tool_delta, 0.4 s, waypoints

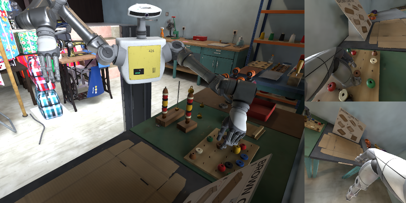R -383 227 696, 0 100 0, 34 0 -94, 104, tips 9 -10 133, 25 112 135, 7 113 135, -11 113 131. L 283 464 573, -36 93 4, 10 0 99, 23, tips 14 -23 134, 16 -78 135, 7 -47 80, -11 -43 71. Base. Camera 1305, 1 44 90, 100 -1 0

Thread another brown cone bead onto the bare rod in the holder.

R500500500 L496500509500500500499t500499500i500500500m500500500r500500499 B500500500
